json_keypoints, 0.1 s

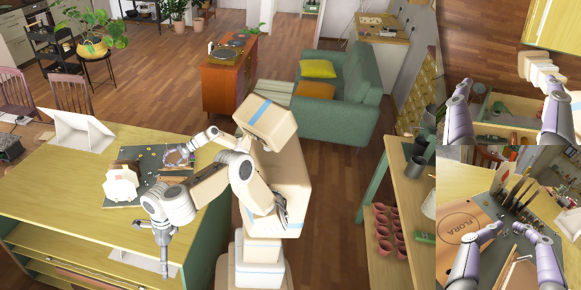R 516 -293 145, 83 34 -44, 53 -73 44, 15, tips 0 -16 147, 0 15 146. L 339 424 443, 0 0 -100, 0 -100 0, 126, tips 0 75 146, 0 -74 147. Base. Camera 163 905 1241, 4 -78 -63, -100 -4 -1
{"right": {"points": [415.5, -333.2, 198.0, 506.4, -280.3, 137.6, 524.7, -305.5, 153.0], "thumb": [0.0, -16.1, 146.6], "index": [0.0, 15.2, 146.1]}, "left": {"points": [339.3, 424.4, 562.5, 339.1, 351.4, 442.5, 339.1, 497.5, 442.6], "thumb": [0.0, 74.5, 146.0], "index": [0.0, -74.1, 146.5]}, "base": [0.0, 0.0, 0.000]}

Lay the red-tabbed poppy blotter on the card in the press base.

{"right": {"points": [447.5, -270.3, 207.6, 540.4, -226.8, 143.0, 555.0, -256.4, 153.2], "thumb": [0.0, -16.6, 146.0], "index": [0.0, 15.1, 146.2]}, "left": {"points": [339.4, 425.0, 562.3, 339.2, 352.0, 442.3, 339.2, 498.1, 442.2]}, "base": [-0.1, -0.1, 0.000]}
